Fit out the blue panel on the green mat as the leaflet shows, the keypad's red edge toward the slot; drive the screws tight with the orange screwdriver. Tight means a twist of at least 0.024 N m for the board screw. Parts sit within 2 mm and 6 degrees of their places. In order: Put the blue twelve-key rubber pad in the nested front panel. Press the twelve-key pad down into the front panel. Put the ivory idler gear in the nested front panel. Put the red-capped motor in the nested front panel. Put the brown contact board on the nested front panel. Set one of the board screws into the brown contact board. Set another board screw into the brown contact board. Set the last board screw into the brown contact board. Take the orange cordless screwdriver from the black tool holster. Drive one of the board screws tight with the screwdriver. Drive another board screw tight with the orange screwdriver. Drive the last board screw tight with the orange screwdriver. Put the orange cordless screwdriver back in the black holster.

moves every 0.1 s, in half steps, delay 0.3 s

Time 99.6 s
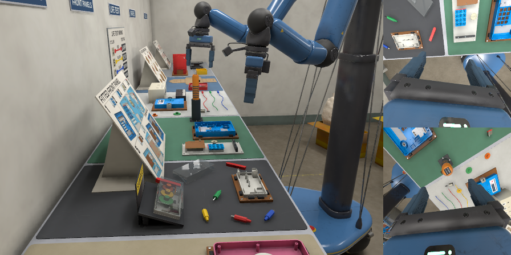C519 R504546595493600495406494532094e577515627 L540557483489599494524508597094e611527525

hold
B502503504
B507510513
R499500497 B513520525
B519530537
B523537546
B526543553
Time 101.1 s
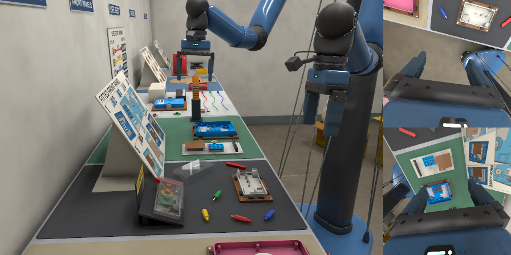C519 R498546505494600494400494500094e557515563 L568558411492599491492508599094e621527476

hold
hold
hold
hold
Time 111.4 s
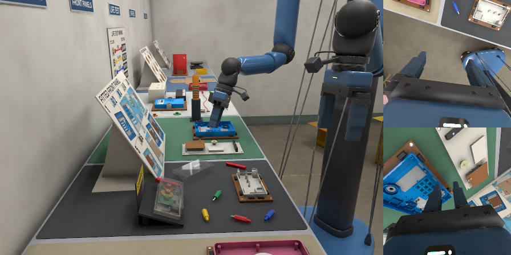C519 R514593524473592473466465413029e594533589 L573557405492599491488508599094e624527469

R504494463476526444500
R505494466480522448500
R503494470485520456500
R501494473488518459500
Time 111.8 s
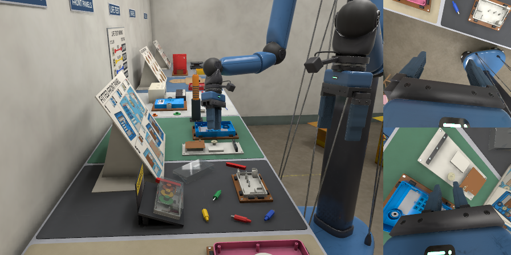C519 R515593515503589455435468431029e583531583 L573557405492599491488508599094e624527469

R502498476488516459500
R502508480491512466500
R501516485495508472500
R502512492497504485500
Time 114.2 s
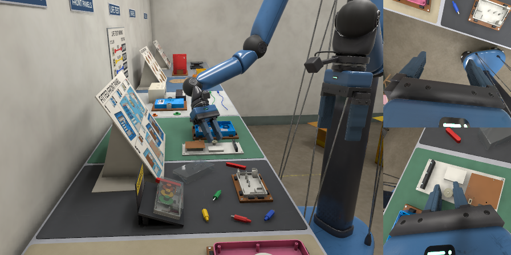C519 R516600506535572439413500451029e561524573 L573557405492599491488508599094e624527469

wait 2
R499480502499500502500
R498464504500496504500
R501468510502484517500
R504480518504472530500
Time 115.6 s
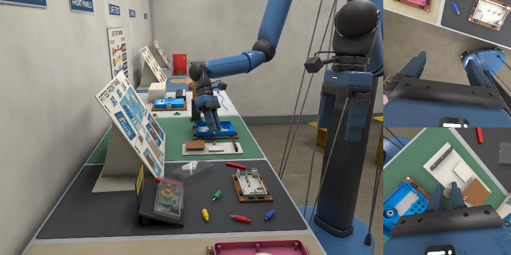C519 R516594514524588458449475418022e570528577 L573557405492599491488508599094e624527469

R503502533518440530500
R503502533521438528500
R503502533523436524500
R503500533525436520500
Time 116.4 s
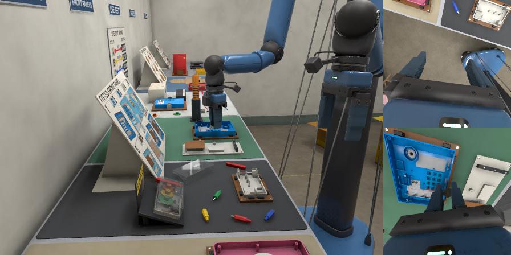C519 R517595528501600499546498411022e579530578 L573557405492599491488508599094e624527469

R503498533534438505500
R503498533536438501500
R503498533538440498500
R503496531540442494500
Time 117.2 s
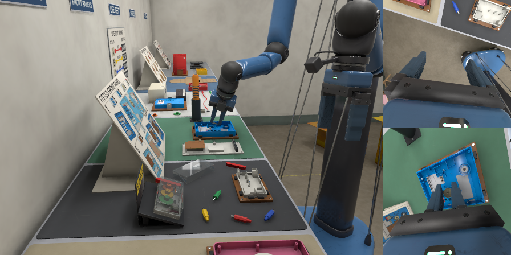C519 R518594542478589540596526494022e584531578 L573557405492599491488508599094e624527469

R503502524534462487500
R504508522533466486500
R502520517526474489500
R501526510517484493500
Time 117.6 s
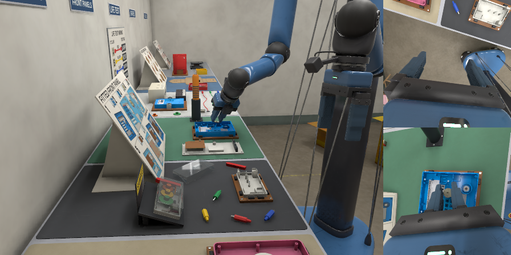C519 R519593548470578554594514533022e585531578 L573557405492599491488508599094e624527469

R500518504
hold
hold
hold
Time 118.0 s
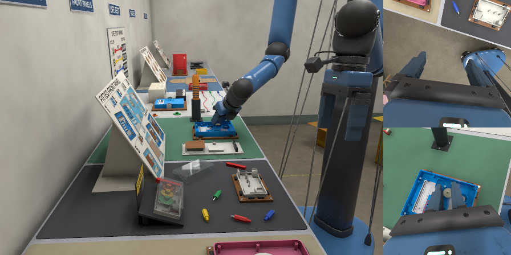C519 R519598552466571562587500549022e585531577 L573557405492599491488508599094e624527469

hold
R500502500498498499500
R500504500
R500504500
R500504500
hold
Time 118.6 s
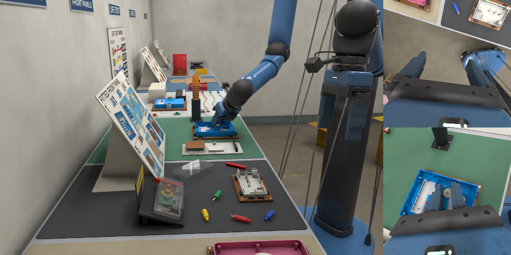C519 R519598552465571561587500549022e585531577 L573557405492599491488508599094e624527469

R502504501
hold
R500502500
hold
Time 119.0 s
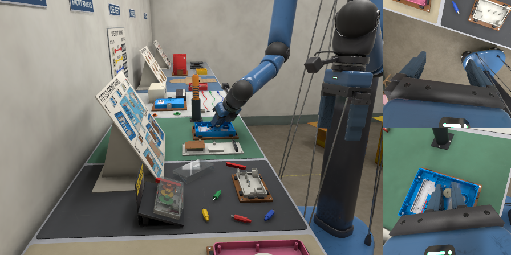C519 R519599552465571561587500550022e585531577 L573557405492599491488508599094e624527469

hold
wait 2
R500500500
R500502500
R500504500
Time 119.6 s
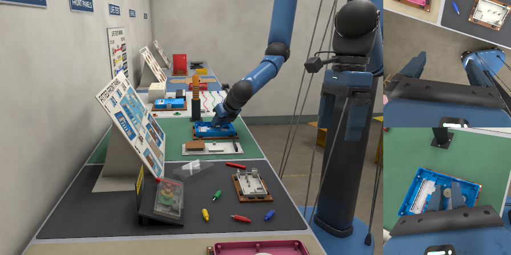C519 R519599552465572561587500550022e585531576 L573557405492599491488508599094e624527469

R500502500500500500503
hold
R502500501
hold
hold
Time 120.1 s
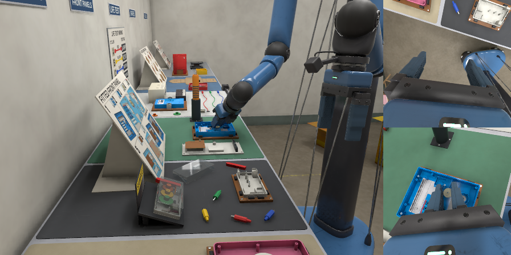C519 R519600552465571561587500550022e585531576 L573557405492599491488508599094e624527469

R500500500
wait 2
R500480500
R497462501500500500503
R485464508499496497500
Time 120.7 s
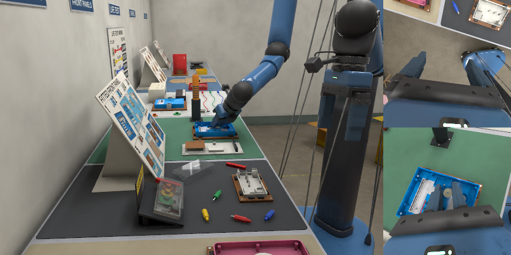C519 R519600552465571561587500550025e585531576 L573557405492599491488508599094e624527469

R472474514498492495500
R455486521497486494500
R439496528495482493500
R424500536495478493500
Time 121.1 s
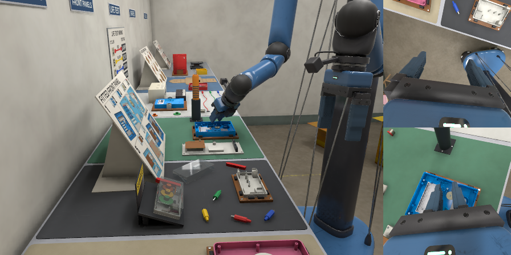C519 R517594553465572559586499552026e586531578 L573557405492599491488508599094e624527469

R411500538493474492500
R405500542493472492500
R402500542493470492500
R402498542494468494500
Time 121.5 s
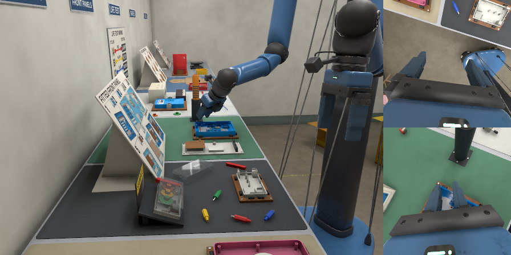C519 R503593559462577551577496563028e585531580 L573557405492599491488508599094e624527469

R402498542493468496500
R402498542495468497500
R399496543495468497500
R399498543495468497500
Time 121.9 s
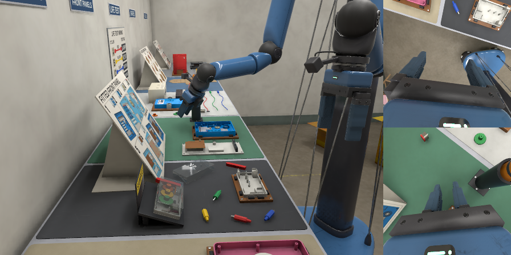C519 R481593569457582538561495579028e578531581 L573557405492599491488508599094e624527469

R402498542496468500500
R408498539497470501500
R415496536497472501500
R429496530497476501500
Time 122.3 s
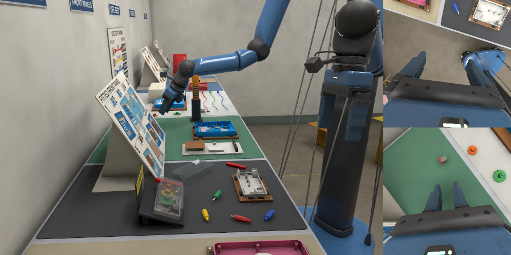C519 R460593578451584524540497592028e566527582 L573557405492599491488508599094e624527469

R446500525496482503500
R464512517497488501500
R477520508499494502500
R489514503499496502500
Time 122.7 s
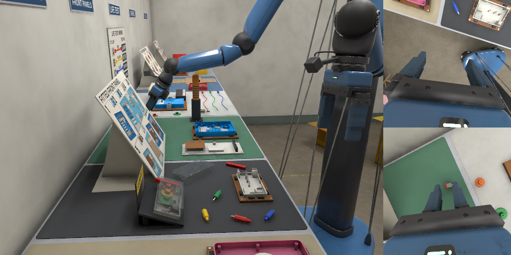C519 R442592586448584512522499598028e551521585 L573557405492599491488508599094e624527469

hold
R503500499500500500500
R503500499
hold
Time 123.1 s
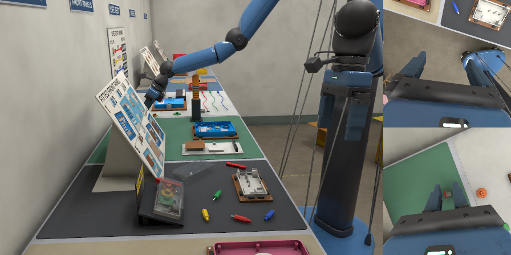C519 R438595588446584509517500599028e544517587 L573557405492599491488508599094e624527469

hold
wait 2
R499500497
hold
hold
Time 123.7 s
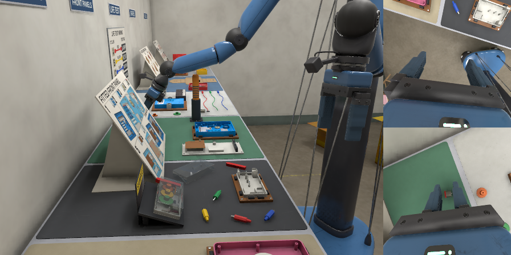C519 R438596588446584509517500599028e544517587 L573557405492599491488508599094e624527469

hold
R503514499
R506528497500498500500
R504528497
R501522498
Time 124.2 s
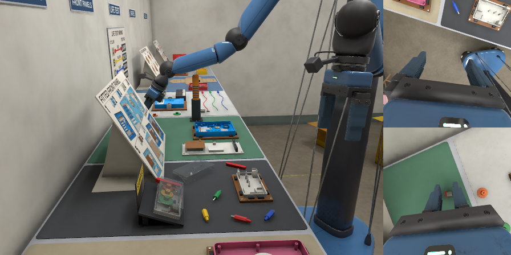C519 R438596587446584509517500599028e544516587 L573557405492599491488508599094e624527469

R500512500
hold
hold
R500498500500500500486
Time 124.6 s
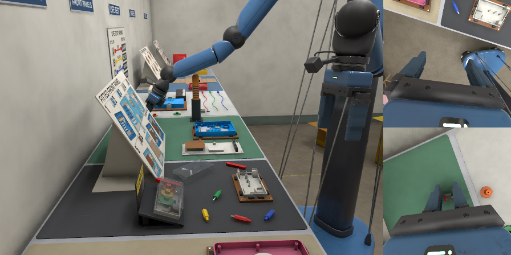C519 R439601587446584509516500599028e541514586 L573557405492599491488508599094e624527469

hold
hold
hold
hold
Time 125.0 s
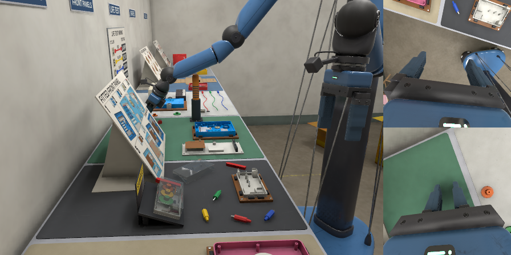C519 R439602587446584509516500599028e540514586 L573557405492599491488508599094e624527469

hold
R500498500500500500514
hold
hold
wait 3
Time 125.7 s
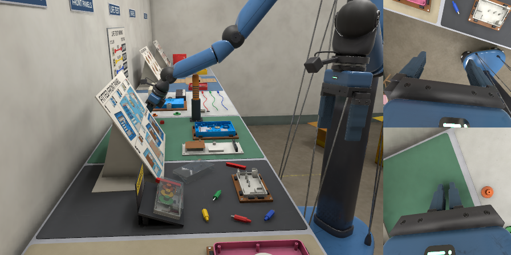C519 R439602587446584509516500599014e540514586 L573557405492599491488508599094e624527469

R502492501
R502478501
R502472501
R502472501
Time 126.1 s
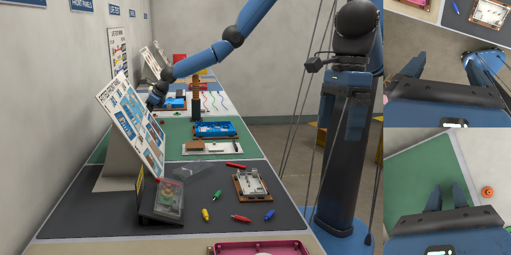C519 R439602587446584509516500599028e540514586 L573557405492599491488508599094e624527469

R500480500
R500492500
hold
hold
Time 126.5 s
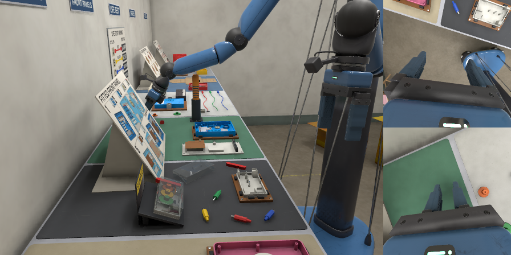C519 R439596587446584509516500599028e544517587 L573557405492599491488508599094e624527469

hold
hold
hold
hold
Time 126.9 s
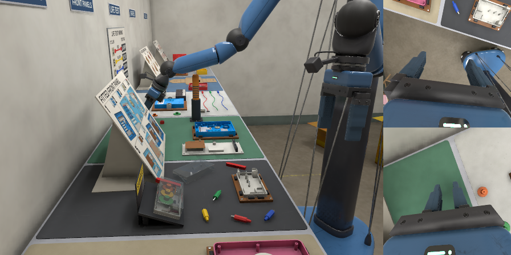C519 R439595587447584509516500599028e545517587 L573557405492599491488508599094e624527469

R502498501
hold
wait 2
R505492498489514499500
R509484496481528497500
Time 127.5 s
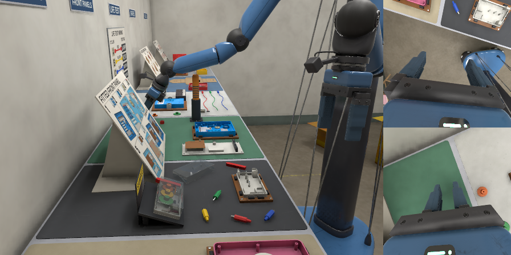C519 R439595587446584509516500599028e545517587 L573557405492599491488508599094e624527469

R509486496480532496500
R509494496480534496500
R511498497478536495500
R512498495478538495500
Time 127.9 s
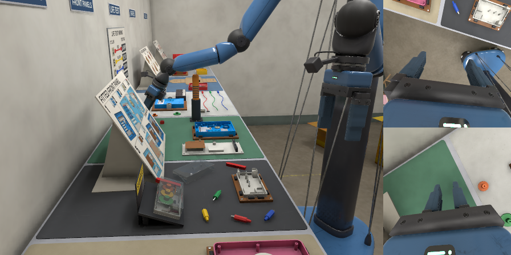C519 R440593586449586508529508595028e546518587 L573557405492599491488508599094e624527469

R515496494474546493500
R515496492471556491500
R515494492471562491500
R517494493472562489500
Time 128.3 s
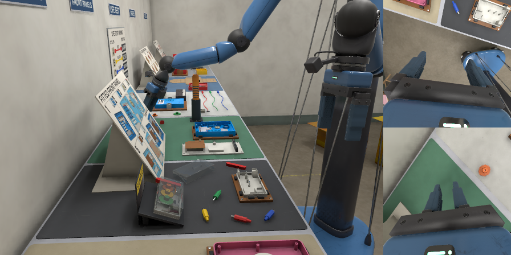C519 R442593585454589507555522580028e546518587 L573557405492599491488508599094e624527469

R517494493472564489500
R517496493473566490500
R518496492476566489500
R518494492477566488500
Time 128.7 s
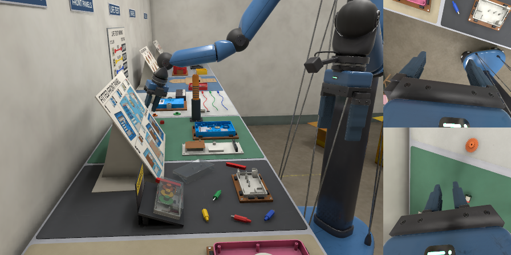C519 R446592584464593506586530540028e545517586 L573557405492599491488508599094e624527469

R520494493479566489500
R520496493481568490500
R518496492483568489500
R518494492484568487500
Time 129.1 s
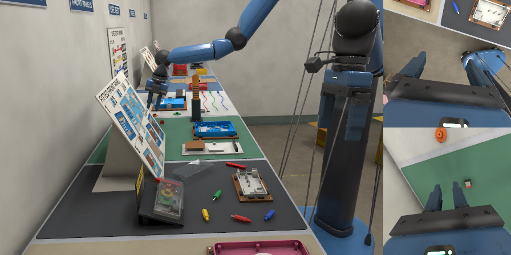C519 R450591582475597504596526488028e543516586 L573557405492599491488508599094e624527469

R518494492486568488500
R517494493489568487500
R517494493491568488500
R517494493491566486500
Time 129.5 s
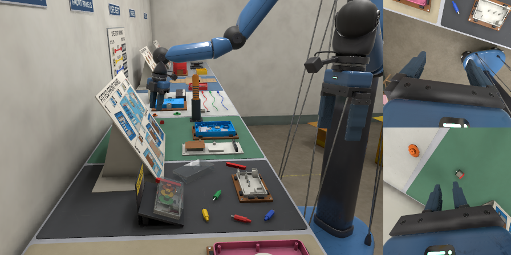C519 R454590580485599502578513438028e541515585 L573557405492599491488508599094e624527469

R515494492493560487500
R513494493496552491500
R512498495498540492500
R508498498498528495500
